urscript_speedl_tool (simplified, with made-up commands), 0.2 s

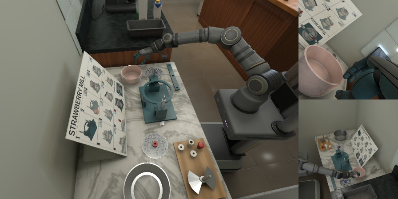R -46 584 722, -40 91 -7, -90 -41 -16, 27, tips 13 21 104, 18 59 105, 4 61 105. Base. Camera 666, 2 80 60, 100 -3 0

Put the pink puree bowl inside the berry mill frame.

speedl(in_tool([0.007, -0.001, -0.002, 0.00, 0.00, 0.00]), a=5)
rq_move(191)
set_thumb([0.001, 0.032, -0.005])
set_index([0.000, -0.013, -0.002])
set_middle([0.000, 0.000, 0.000])
set_base([0.000, 0.000, 0.00])
